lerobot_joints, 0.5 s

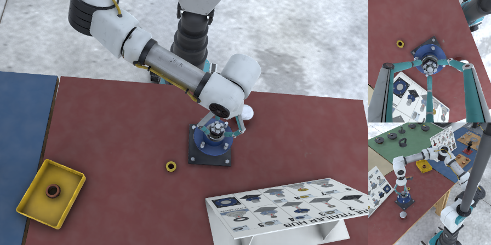R joints 114 5 -102 81 -70 84 126, 493 141 151, 0 0 -100, -59 81 0, 50, tips 0 -31 199, 27 16 200, -27 16 199. Torso joints 285. Base. Camera 942 42 1116, -42 0 -91, -19 98 9
{"j1.pos": 114.1, "j2.pos": 5.4, "j3.pos": -101.8, "j4.pos": 80.6, "j5.pos": -69.7, "j6.pos": 83.6, "j7.pos": 125.8, "grip.pos": 29, "thumb_x.pos": 0.0, "thumb_y.pos": -31.4, "thumb_z.pos": 199.2, "index_x.pos": 27.3, "index_y.pos": 16.1, "index_z.pos": 199.5, "middle_x.pos": -27.3, "middle_y.pos": 16.0, "middle_z.pos": 199.2, "t1.pos": 284.9, "forward.pos": 0.0, "left.pos": 0.0, "turn_left.pos": 0.0}

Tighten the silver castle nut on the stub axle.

{"j1.pos": 110.1, "j2.pos": 5.7, "j3.pos": -96.8, "j4.pos": 80.4, "j5.pos": -74.5, "j6.pos": 87.3, "j7.pos": 55.4, "grip.pos": 29, "thumb_x.pos": 0.0, "thumb_y.pos": -31.4, "thumb_z.pos": 199.4, "index_x.pos": 27.6, "index_y.pos": 16.4, "index_z.pos": 199.5, "middle_x.pos": -27.0, "middle_y.pos": 15.8, "middle_z.pos": 199.1, "t1.pos": 287.1, "forward.pos": 0.0, "left.pos": -0.1, "turn_left.pos": 0.0}
